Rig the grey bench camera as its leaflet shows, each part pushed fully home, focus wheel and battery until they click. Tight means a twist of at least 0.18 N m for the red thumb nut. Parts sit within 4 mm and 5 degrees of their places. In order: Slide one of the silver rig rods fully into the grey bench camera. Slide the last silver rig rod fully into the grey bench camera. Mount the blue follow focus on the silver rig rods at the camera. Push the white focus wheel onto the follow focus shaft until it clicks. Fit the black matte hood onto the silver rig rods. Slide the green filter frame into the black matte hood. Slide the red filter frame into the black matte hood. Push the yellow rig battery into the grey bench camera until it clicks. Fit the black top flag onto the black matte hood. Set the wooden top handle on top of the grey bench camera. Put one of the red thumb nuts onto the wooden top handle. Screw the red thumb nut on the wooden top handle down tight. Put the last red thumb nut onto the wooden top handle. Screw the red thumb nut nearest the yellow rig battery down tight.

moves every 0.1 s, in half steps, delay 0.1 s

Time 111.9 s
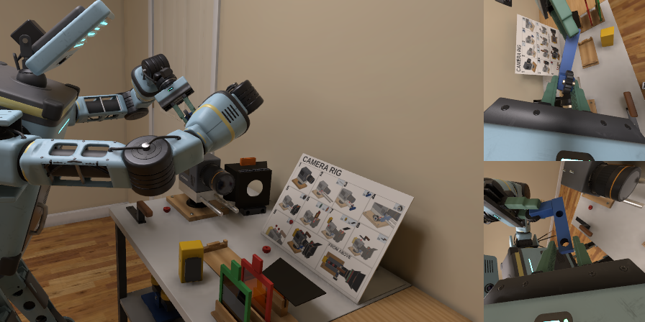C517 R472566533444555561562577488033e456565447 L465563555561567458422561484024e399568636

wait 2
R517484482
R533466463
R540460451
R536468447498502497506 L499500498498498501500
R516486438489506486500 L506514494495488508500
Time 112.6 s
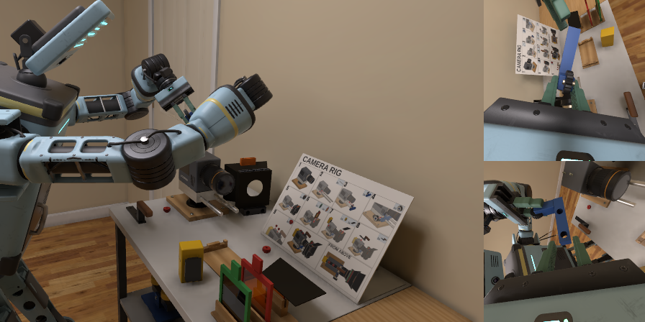C517 R478560527444555561562577488033e456561447 L465563555561567458422561484024e399568636

R495508428481508477508 L511528488491476515500
R485522422479510473500 L516536483488472519500
R480528423479510470506 L516536483489472521500
R478528427479508470500 L517536485488472519500
R479526428478508472506 L516536488490470518500
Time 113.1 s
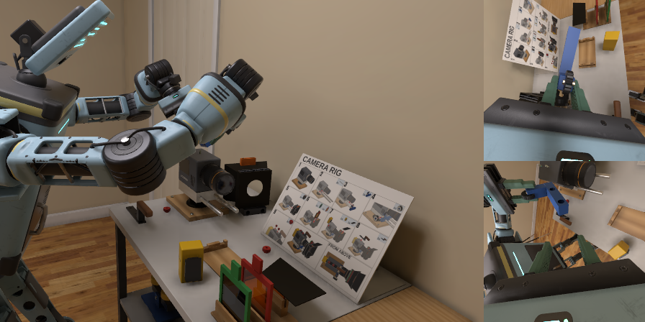C517 R477562508462574555575560472051e452559428 L468570552559573465420547464024e403569631

R478526427478510472500e465486425 L515538486490470518500
R477524425478510472506 L515536486492470517500
R479524424478510472500 L514536484491470515500
R480524426479510473504 L515536486491468515500
R480524426479510473500 L515536486491468515500
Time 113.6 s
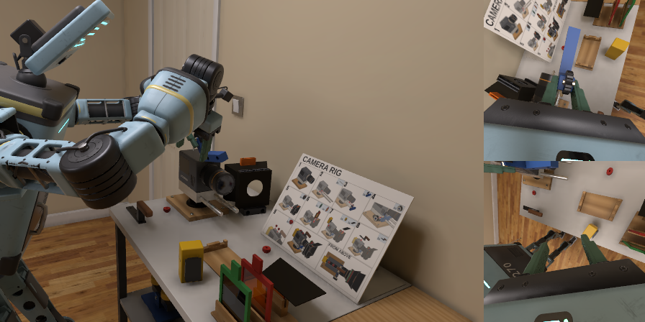C517 R471569487490591540584530455063e442557408 L473581548555580474427530438024e409571624

R480524426478508472503 L515534486491468515500
R480522426478508472500 L515536486491468512500
R479522424479510470500 L515536486493468511500
R477520425480510472500 L515534486493468511500
R479518428480508475500 L515534486493468511500
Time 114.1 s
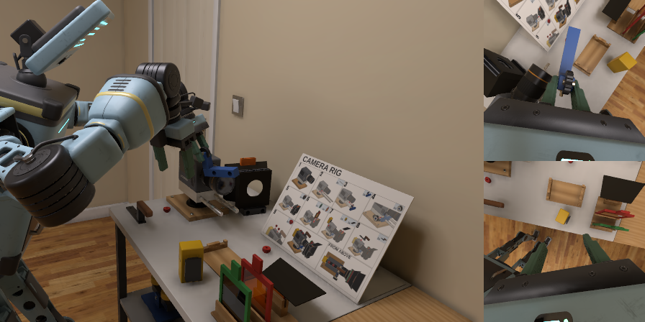C517 R466576467519596520583496444070e429558392 L477591545550585484447515416024e414574616

R485512450484506482500 L515534486493466511500
R494508475492504491500 L515536486495466510500
R497504492498502497500 L517536485495466510500
L518536487495466510500
L515534486495466508500
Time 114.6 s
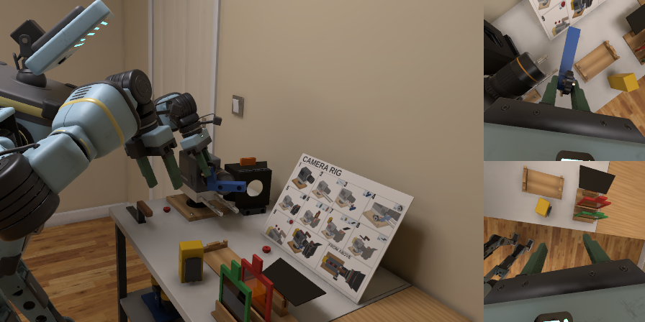C517 R462579456533594508578478441070e420560385 L481601541543590493475505403024e418578606

R500498500 L513534487497464507500
L515534486497464507500
L516534483497466507500
L516534483496466505500
L516532483498464504500
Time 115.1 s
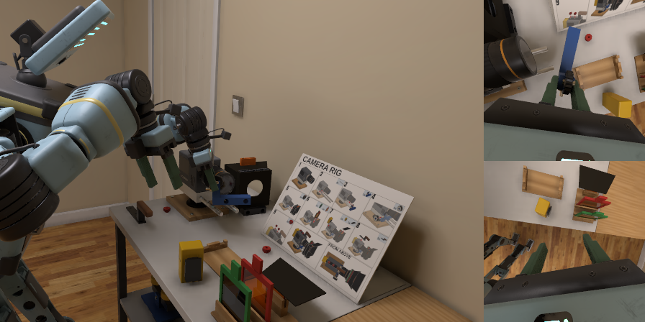C517 R462579455533594509578478441070e420559385 L486611537536593503509500400024e422581595

L514532482498464504500
L513532480499464503500
L515532479498464501500
L513530483498466501500
L497530507498476501500
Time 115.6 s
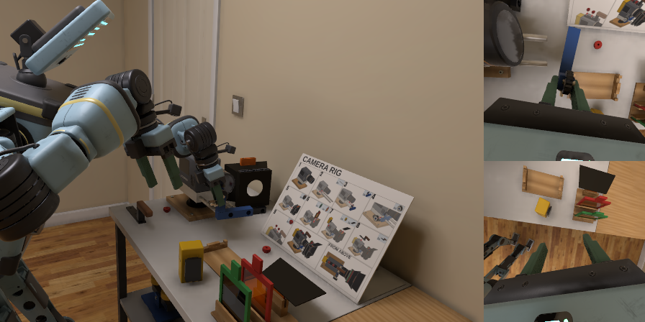C517 R462579455533594508578478441070e420559385 L490620531530595513542499409024e423583582

L481526530500486500500
L482516532
L489504516
hold
hold
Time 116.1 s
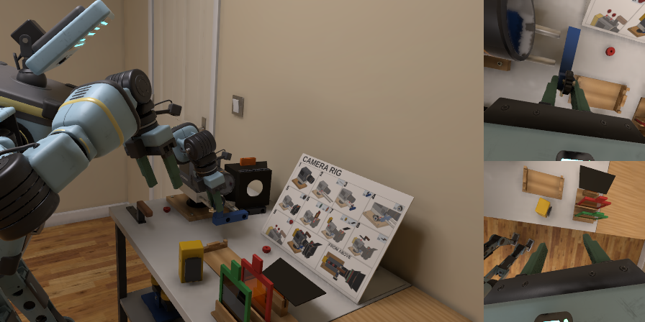C517 R462579456533594509578478441070e420560385 L488626536527595515553498415024e422587585

hold
hold
hold
hold
hold
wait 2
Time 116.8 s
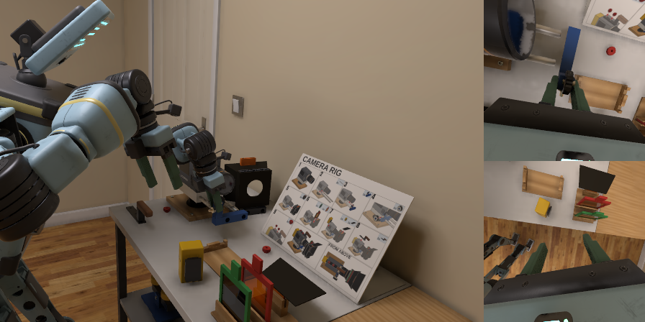C517 R462579455533594509578478441070e420560385 L488626536527595515553499415024e422587585

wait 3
L496496505
L491494508501498497500
L489496512
L490498514
L491500512
L493498511
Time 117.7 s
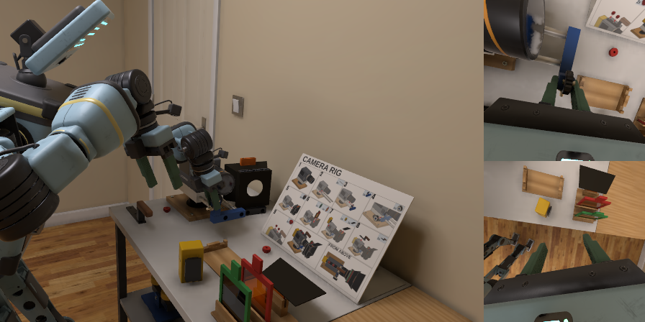C517 R462579455533594509578478441070e420560385 L486626538528595516554498416024e421588589

hold
hold
L499498498500500500500
hold
L498498504
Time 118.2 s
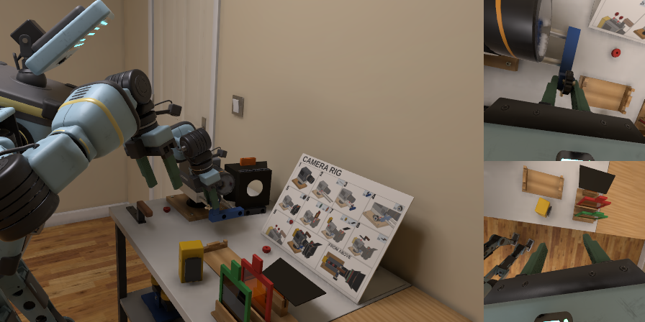C517 R462579455533594509578478441070e420560385 L485625540528595516554498416024e421588590

L482498528
L467498553
L459498566e479496579
L459498566e477488580
L459498566e471496575
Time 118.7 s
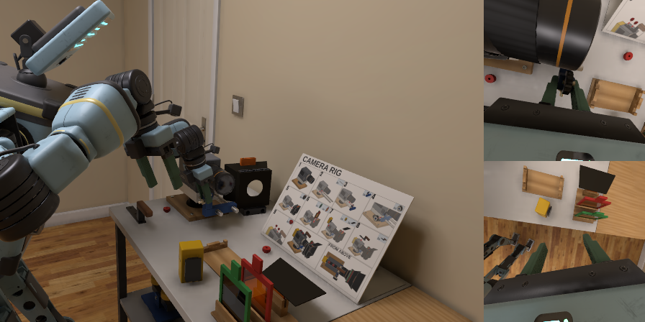C517 R462579456533594509578478441070e420560385 L478625551528595516554498416024e418589602

L459498563
L457498564
L461498562
L470500547
L482500528
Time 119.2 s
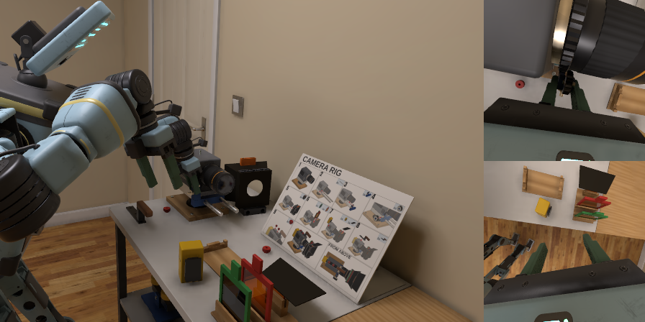C517 R462579456533594509578478441070e420560385 L467625568528595515554498416024e408589621

hold
L496498505
hold
hold
L498500504501498502511
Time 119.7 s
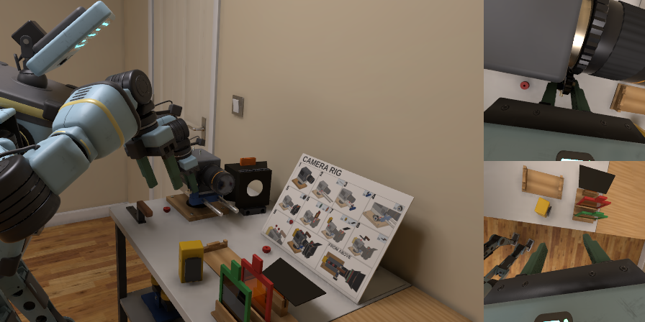C517 R463579455533594509578478441070e420560385 L466625570529595515553497415024e406590624

hold
hold
hold
hold
hold
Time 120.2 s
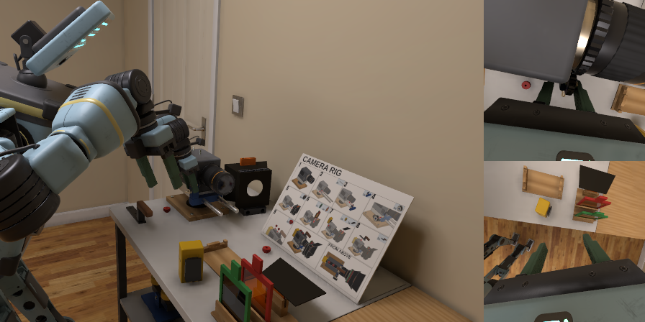C517 R462579456533594509578478441070e420560385 L465625571528595515554498416035e406590624

hold
hold
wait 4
L491466494e507458507
L481430488500498500503e512416511
L482410490496492498500e508402514
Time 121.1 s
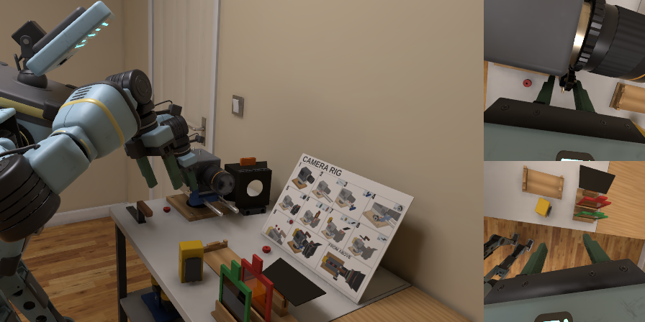C517 R462579456533594509578478441070e420560385 L464620570528595516554498416035e406586625

L489408493491482496500e504410510
L496408498488474496500e498414508
L501408502485470495505e495430503
L504414507483468496500e490440506
L507416512482468494500e487438506
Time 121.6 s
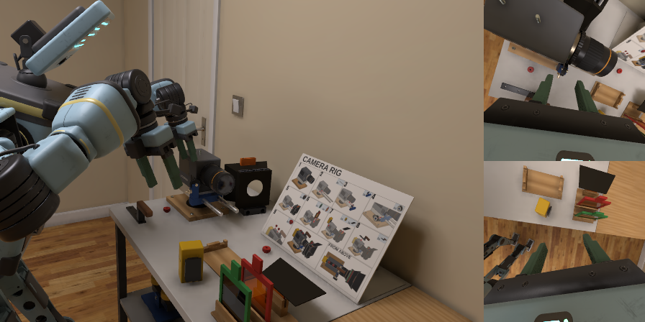C517 R462579455533594509578478441070e420560385 L462596569529595512570487430043e407563627

L512424528485468495500
L518428541485468495505
L522436550483468496500
L526440557483468496503
L529450562485468495500
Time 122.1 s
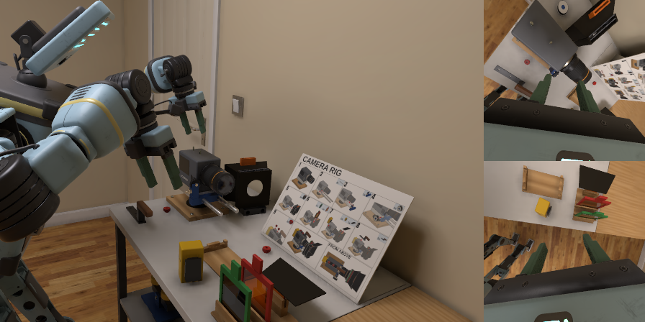C517 R462579455533594509578478441070e420560385 L466576579530595506587475457052e403552630

L530462566485468495503
L531478573483468496500
L533492576483468496500
L535502579483468496500
L534506578485468498505
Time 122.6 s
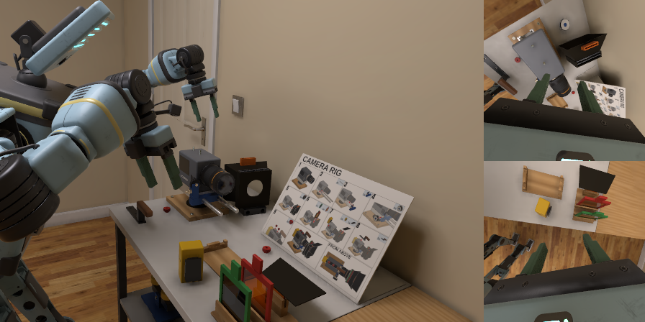C517 R462579455533594509578478441070e420560385 L475569598532595501594468490054e398551634

L533518576485468498500
L530532571485468498503
L528544567483468499500
L528552565483468499503
L527558559483468499500
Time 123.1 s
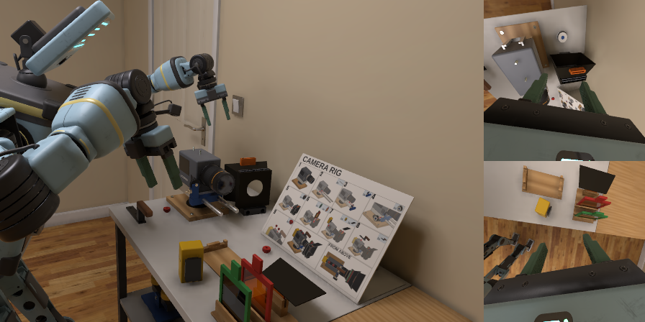C517 R462579455533594509578478441070e420560385 L484577618534594495592468524066e396555637

L524562553483468499500
L520570547484468501500
L516576537484470501503
L514580529484470501500
L511582526482468502500
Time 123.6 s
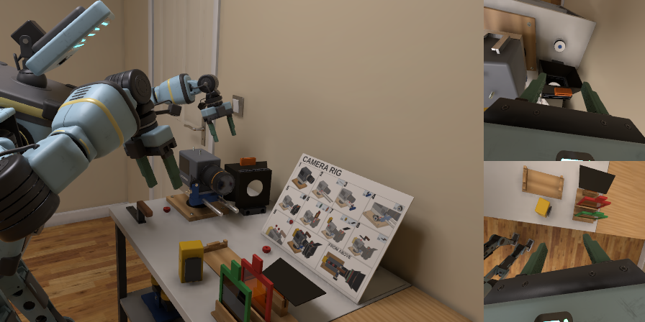C517 R462579455533594509578478441070e420560385 L490596630535593490580475554068e396565639

L510584520482468502500
L507586512482468502500
L507586503482468502500
L507586493482470502500
L507584489480470503500
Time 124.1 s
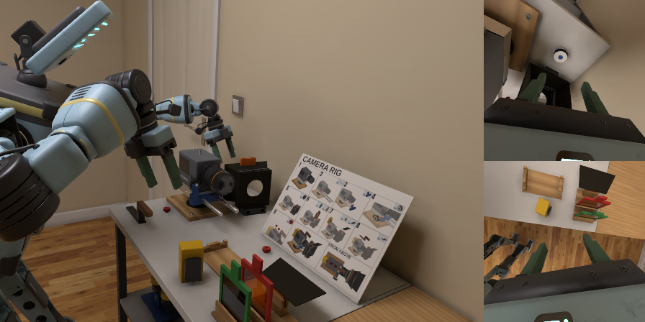C517 R462579455533594509578478441070e420560385 L493619634537591485560489579068e395576639

L505580490482472502500
L505556492489480502500
L501530494494490501500
L501510497497496499500e500498500
Le499494503
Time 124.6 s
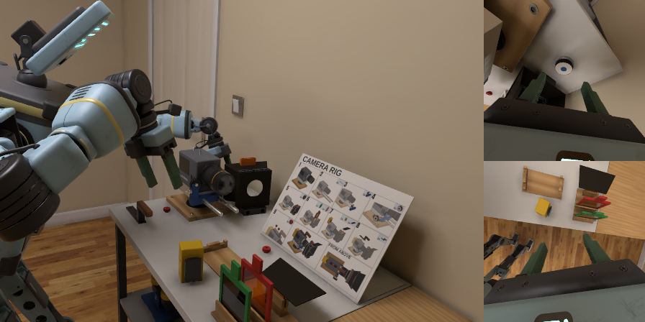C517 R462579455533594509578478441070e420560385 L494634631539590481545500589068e395585637

L500498500500500500500
hold
hold
R500500500
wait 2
L508520495
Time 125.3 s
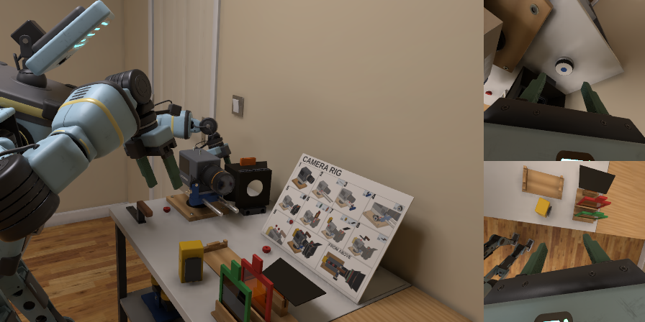C517 R462579455533594509578478441070e420560385 L494634631539590481544500590068e395584638

L515538490
L519546488
L518544491
L518544491
L516542492
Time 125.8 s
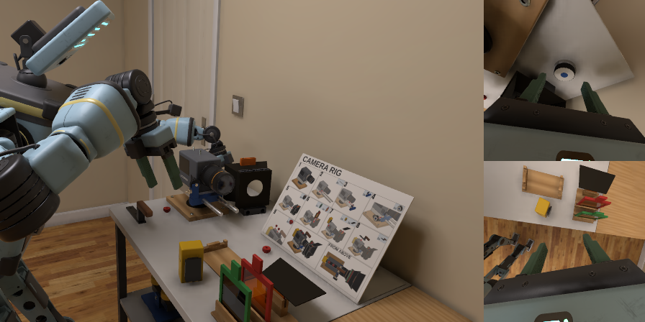C517 R462579455533594509578478441070e420560385 L497643629539590481545500589068e399588632

L515530493
L507518496
hold
L500502500
hold
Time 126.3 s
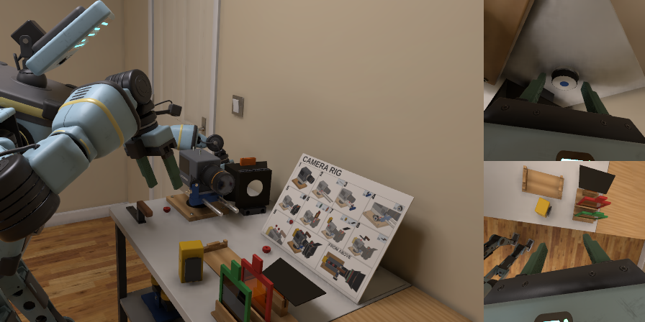C517 R462579455533594509578478441070e420560385 L500650628539590481545500590068e403590627

L500500500500500500460
L500500500500500500460
L500500500500500500460
L500500500500500500460
L500500500500500500490
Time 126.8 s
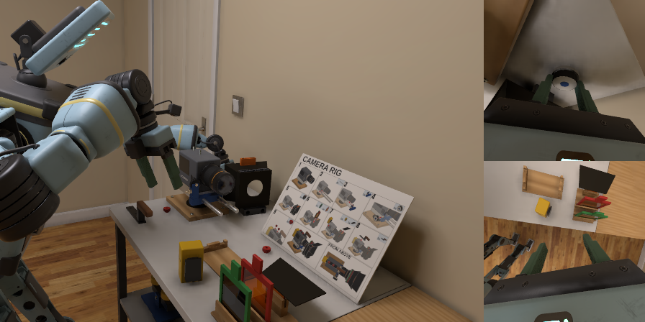C517 R462579455533594509578478441070e420560385 L500650628539590481545500590043e403590627

L500500500500500500490
L500500500500500500490
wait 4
L501460502503504498500
L501420502507508496500
L501404502515516493500
L500414500521522489500
L503416501523524488500
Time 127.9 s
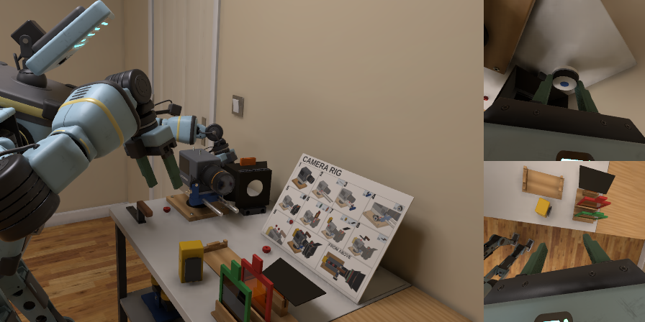C517 R462579456533594509578478441070e420560385 L500637628541590484550493586043e401584632

L501418502523524488500
L498418497525526487500
L491422489525526487500
L482426476524524490500
L477430467525524491500
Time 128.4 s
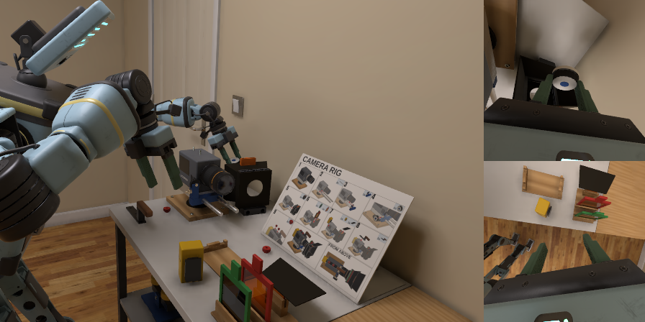C517 R462579455533594509578478441070e420560385 L500614627549587494566467568043e396575639

L475432464527524490500
L472436463528524492500
L469442458528522492500
L466448453528522492500
L460458447527522495500
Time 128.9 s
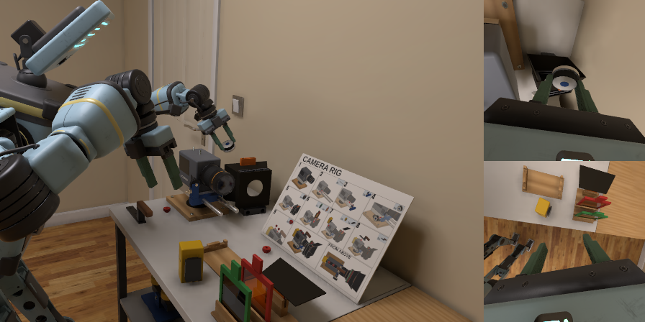C517 R462579455533594509578478441070e420560385 L492596617557582505574446540043e390568643

L456466445528522496500e492472505
L456470440530522495500
L455472439530522495500
L454478437531520497500
L454486437532520499500
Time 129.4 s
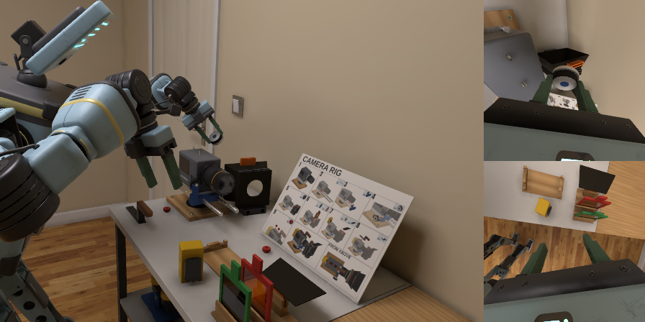C517 R462579455533594509578478441070e420560385 L480586602563576514576435508043e388562644

L454496437531520500500
L453504435531520500500
L451508436532518499500e527480476
L452508438532518499500e531476471
L456516440533518500500
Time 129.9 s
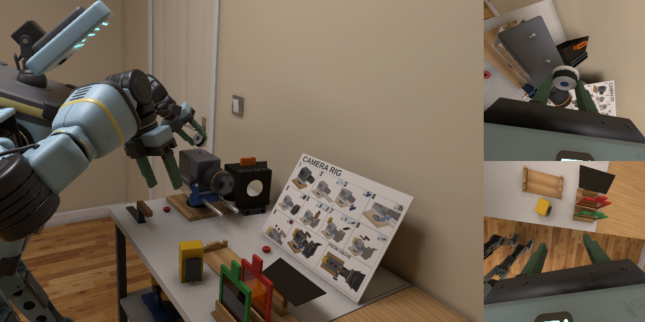C517 R462579456533594509578478441070e420560385 L467586584569569525573436474043e394558640

L457528442533516503500
L460538447533516503500
L462546451534516502500e548498444
L463550452534514502500e549478432
L466550453534514505500e548464423
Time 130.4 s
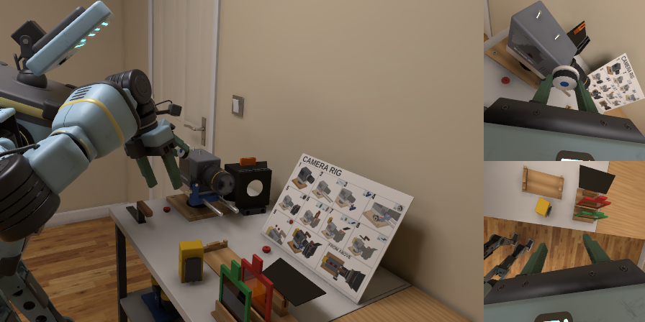C517 R462579456533594509578478441070e420560385 L455594569573560534567450445043e406555628

L473558460534514505500e545466418
L479564470534514505500e540472414
L487570482534512505500e537498420
L494574490535512507500e533526432
L497578492535512507500e530542439
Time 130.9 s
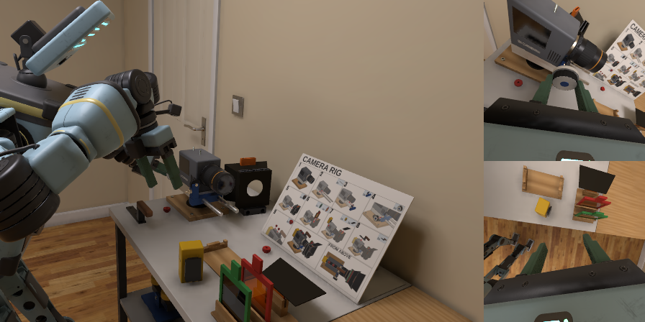C517 R462579455533594509578478441070e420560385 L448611560576550542559474424043e417549605

L502574496534512505500e524542440
L519556507524510504500e513526468
L536532520514506503500e501506494
L532514520506502501500
L516502511
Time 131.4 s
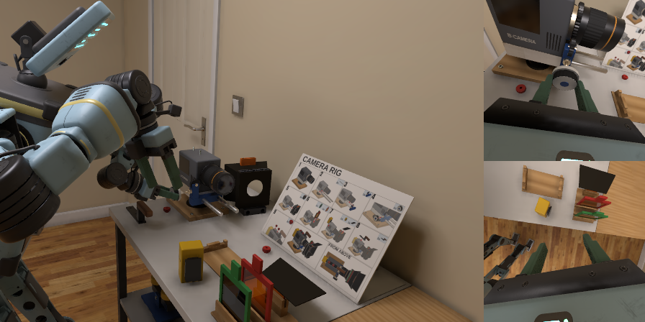C517 R462579455533594509578478441070e421560385 L452627561578541547553498415043e422557595

L504500502
L502498499
hold
hold
hold
hold
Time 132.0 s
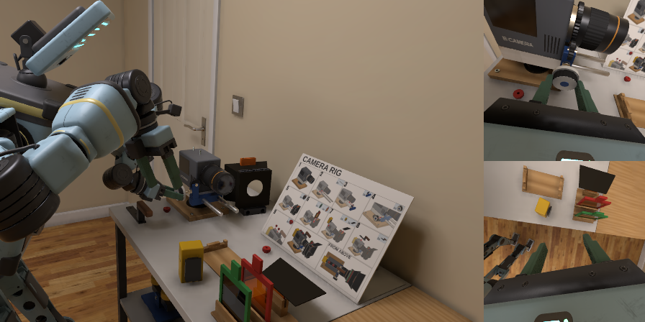C517 R462579455533594509578478441070e420560385 L454628563578541547553498415043e422556596

hold
L505500504
L510500508503502501500
L512498509
L512498509500500500500
L512500509
L511500507
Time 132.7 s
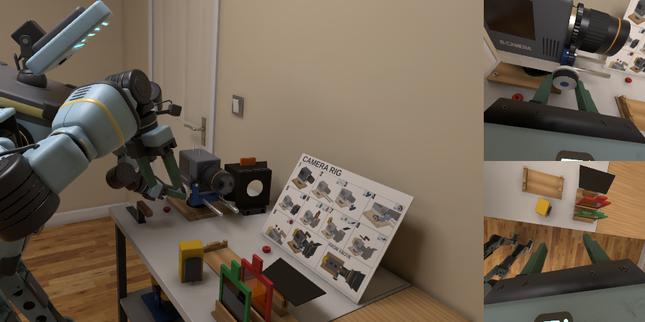C517 R462579455533594509578478441070e420560385 L457627564578541547552499415043e422555597

L508500505
hold
hold
hold
L508500505
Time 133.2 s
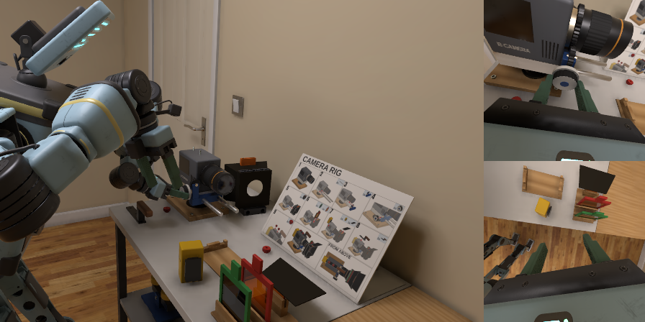C517 R462579455533594509578478441070e420560385 L458627565578541547552499415043e421555598

L515500509
L520500513
L525500517
L525502517
R507502503498500501500
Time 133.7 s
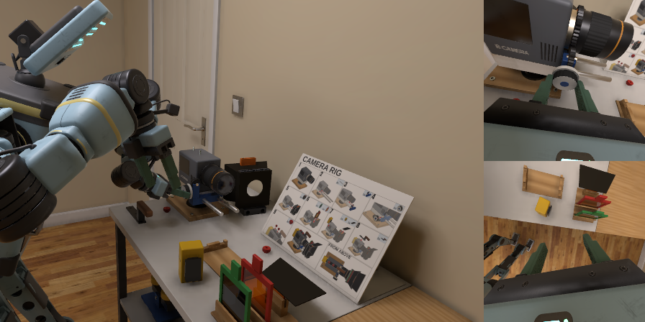C517 R461579455534594509578478441070e420560385 L460627566578541547552499414043e421554599

hold
hold
L510504508
L501504502
L497504499
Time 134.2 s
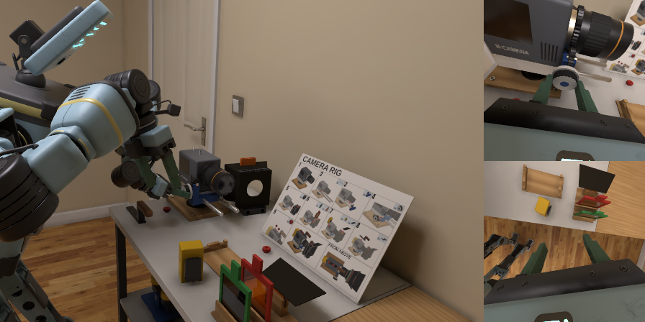C517 R462579455533594508578478441070e421560385 L459627566578541547552499415043e421554599

L496502498
L496502498e502498492
L495500496
hold
hold
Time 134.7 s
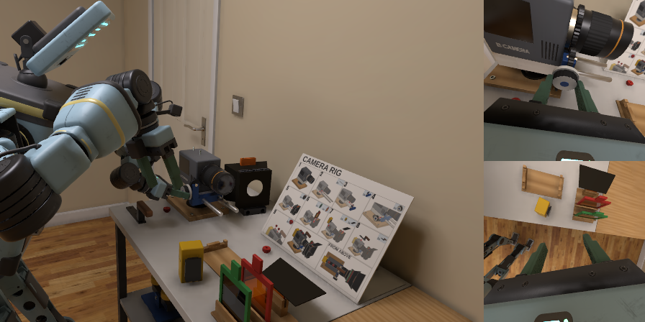C517 R463579456533594508578478441070e421560385 L459627566578540547552499415043e421555598

L499500498
L501500502500500500519
hold
hold
hold
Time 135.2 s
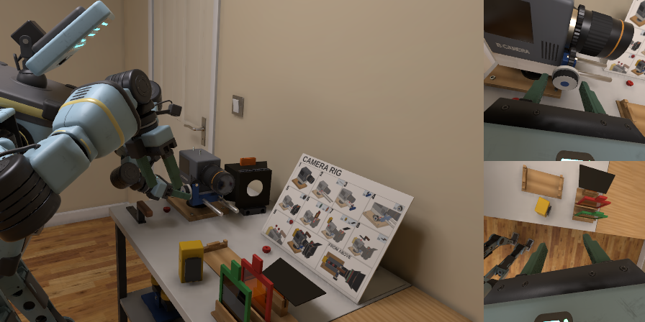C517 R462579455533594508578478441070e421560385 L459627566578540547552499415062e421555598

hold
hold
L472486482
L448468469498500501497
L456448490496500505500
L483432522492498510500e470438550
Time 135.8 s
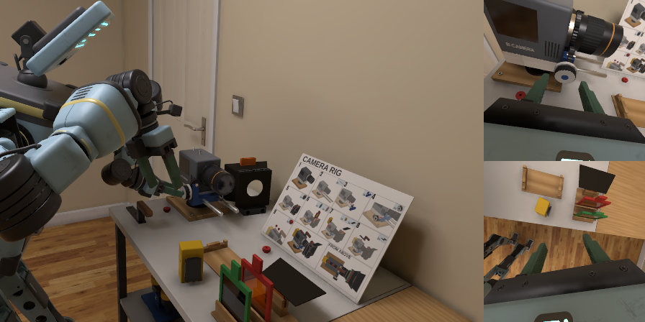C517 R462579455533594508578478441070e421560385 L452623562578541547552498414059e422554597

L507428550488498515500e447424582
L520428563487498517495e431426597
L523432571487498517500
L522434573486498516500
L519438580488498515500
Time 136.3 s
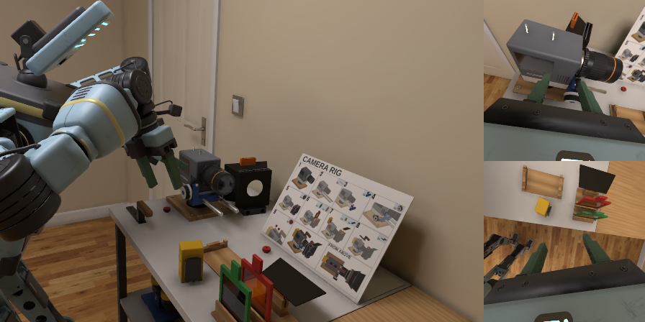C517 R462579455533594508578478441070e421560385 L455604577570557543554497416054e407537618

L513442586488498515495e406478580
L511448585486498516500e408486569
Re496494498 L510450588486498516500e413498561
L505456591488498515500e421510554
L498462595488498515495e427516545
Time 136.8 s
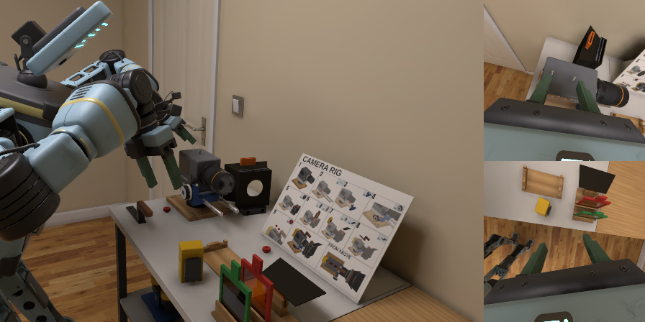C517 R462579455533594508578478441070e420559385 L459588601560571537556495417049e382532639

L495466598489498516500e433514537
L495468598489498516500e444518530
L491474600488498515500e454532529
L483482602489496516495e460538527
L479484603489496516500e465528519
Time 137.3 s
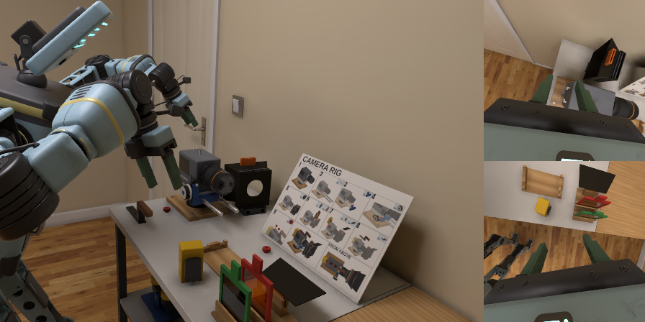C517 R462579455533594508578478441070e420559385 L457580628548583529559495419039e365538650

L478488601489498516500e471518514
L472494600489498516500e476516510
L468496600491496515496e479512508
L462504599489496516500e484516508
L459504596489498516500e484510505
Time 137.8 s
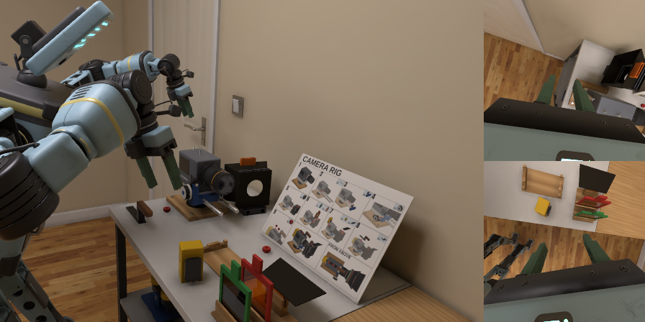C517 R462579455533594508578478441070e420559385 L450578656533592521562496422035e357544654

L453514595490496518500
L450512590491496515500
L442518585491496515500
L435526581492496517500
L433530577490498518500
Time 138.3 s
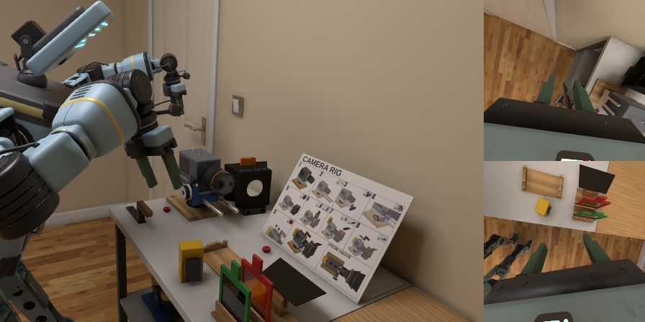C517 R462579455533594508578478441070e420559385 L436581681518598512565497424035e354547655

L434530572491498515500
L453520550495498510500
L475510525497498507500
L491502508
hold
